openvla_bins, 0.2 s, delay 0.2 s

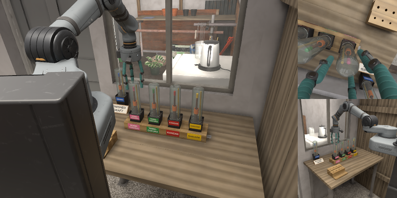R -78 -75 1099, 5 87 48, -75 36 -56, 70. Base. Camera 723, -5 -87 -48

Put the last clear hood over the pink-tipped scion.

129 119 102 128 128 128 140 128 128 128
